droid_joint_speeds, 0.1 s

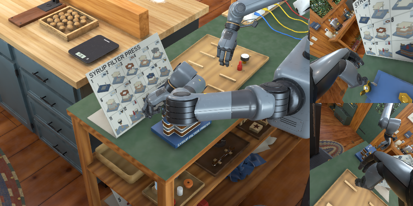R joints 103 92 -107 122 138 -53 -67, 463 -221 182, 0 0 -100, -9 100 0, 30, tips 17 24 123, 26 70 124, 6 70 125, -13 40 67. L joints 80 71 -95 127 50 -86 126, 554 193 135, 0 0 -100, -71 -70 0, 39, tips 15 -21 123, 26 -76 124, 6 -76 125, -13 -40 67. Torso joints 709. Base. Camera -219 1238 1294, 46 -61 -65, -81 -58 -3

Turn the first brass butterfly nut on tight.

[0.00, 0.01, -0.01, 0.02, -0.01, 0.01, 0.01, 0.69, 0.000, 0.000, 0.000, 0.000, 0.000, 0.000, 0.000, 0.000, 0.000, 0.000, 0.000, 0.000, 0.09, -0.08, -0.09, 0.09, 0.03, -0.05, 0.16, 0.59, 0.014, 0.000, 0.007, 0.000, 0.000, 0.000, 0.000, 0.000, 0.000, 0.000, 0.000, 0.000, 0.005, 0.000, 0.000, 0.00]
